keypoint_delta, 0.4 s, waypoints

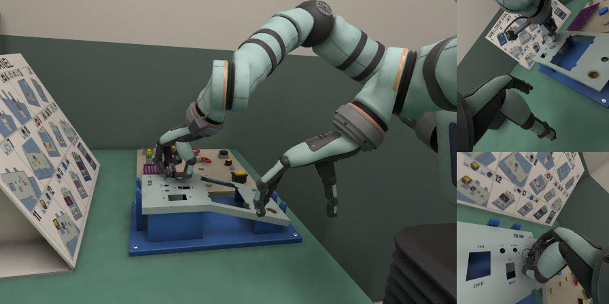R -85 231 568, -1 100 0, -85 0 53, 4, tips 15 27 91, 16 49 92, 6 38 53. L 104 197 407, -4 100 0, 100 4 6, 81, tips 13 10 103, 17 -88 105, 3 -88 105. Base. Camera 294, 2 29 96, 100 -7 0

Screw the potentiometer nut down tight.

R497502499509499519494499480t500497500i500504500m500500501 L500500500t500501500i500500500m500500500 B500500500
